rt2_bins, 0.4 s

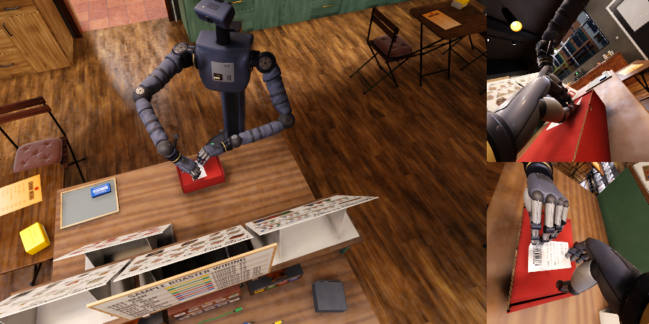R 605 -103 108, 2 -10 -99, 4 99 -10, 53, tips 15 13 125, 21 81 125, 4 81 126, -13 82 122, -27 84 109. L 514 -75 99, 47 -61 -64, -39 51 -77, 0, tips 15 -41 123, 21 -53 125, 4 -51 125, -12 -47 121, -27 -50 109. Base. Camera 1361 308 1382, -56 -9 -82, -15 99 -1

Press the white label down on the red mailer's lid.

0 128 128 128 128 128 128 112 128 128 128 128 128 128 128 128 128 128 128 128 128 128 128 128 129 128 128 128 128 255 128 128 128 128 128 128 128 128 128 128 128 128 128 128 128 128 128 128
